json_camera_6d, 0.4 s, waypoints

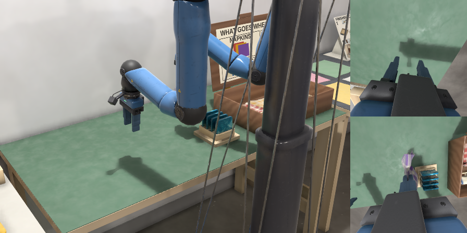R 40 -153 1793, -9 83 55, 81 -26 53, 2. L -165 31 1623, -4 87 49, 58 42 -70, 50. Base. Camera 1678, -1 -91 -42
{"right": {"position": [0.040, -0.153, 1.793], "rotation": [-0.583, -0.488, 0.650, 0.808, -0.261, 0.529], "gripper": 0.002}, "left": {"position": [-0.165, 0.031, 1.623], "rotation": [0.810, -0.256, 0.527, 0.584, 0.416, -0.697], "gripper": 0.050}, "base": [0.000, 0.000, 0.000]}

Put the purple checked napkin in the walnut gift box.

{"right": {"position": [0.040, -0.152, 1.793], "rotation": [-0.584, -0.486, 0.650, 0.807, -0.262, 0.529], "gripper": 0.003}, "left": {"position": [-0.164, 0.030, 1.624], "rotation": [0.810, -0.257, 0.527, 0.584, 0.427, -0.690], "gripper": 0.050}, "base": [-0.004, -0.098, 0.001]}
